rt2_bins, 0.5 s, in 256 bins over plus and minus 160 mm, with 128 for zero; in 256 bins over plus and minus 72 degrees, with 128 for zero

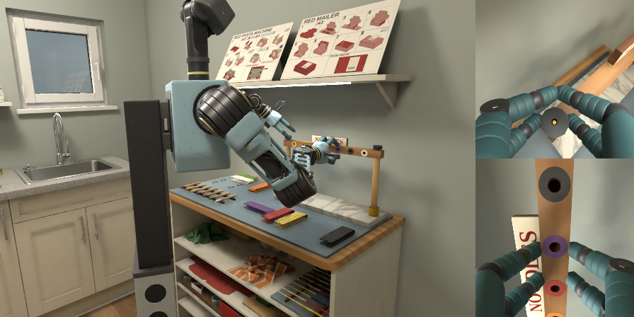R 599 184 1146, 86 50 1, 1 0 -100, 21, tips 19 -18 131, 19 19 131, -19 19 131, -19 -18 130. L 516 400 1189, 72 -20 -66, -27 -96 0, 0, tips 19 8 126, 19 -3 124, -19 -20 131, -19 19 130. Base. Camera -85 -911 1368, 25 95 -20, 96 -26 -2

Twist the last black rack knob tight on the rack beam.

0 129 128 128 128 128 128 241 128 128 128 128 128 128 128 128 128 128 128 128 126 126 129 127 127 69 222 128 138 131 128 114 134 128 114 136 128 142 136 128 128 128
